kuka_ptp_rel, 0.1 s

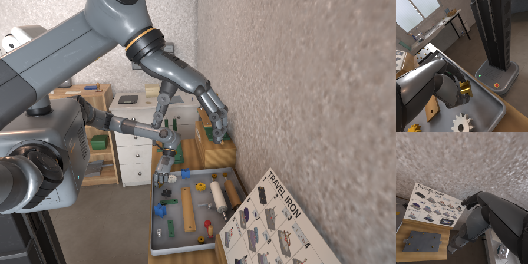R joints 39 122 10 120 111 -96 62, 412 -331 589, 0 0 -100, 91 -42 0, 96, tips 17 -13 122, 29 106 123, 6 107 125, -18 107 121. L joints 10 59 -27 113 94 -86 -76, 381 238 38, -10 4 -99, 39 92 0, 14, tips 16 -25 123, 25 -66 124, 6 -45 64, -13 -42 57. Torso joints 756. Base. Camera 339 -730 775, 20 88 -44, 97 -22 1

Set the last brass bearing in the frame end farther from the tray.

R: PTP_REL {A1 0.08, A2 -0.02, A3 -0.02, A4 0.03, A5 0.01, A6 -0.04, A7 0.03}
L: PTP_REL {A1 2.02, A2 -0.84, A3 -1.56, A4 -1.09, A5 -0.11, A6 -2.39, A7 -2.95}
L: GRIP(0.0)
L: SET_thumb({thumb_x 0.7, thumb_y -1.4, thumb_z -0.2})
L: SET_index({index_x 0.0, index_y 1.0, index_z -1.0})
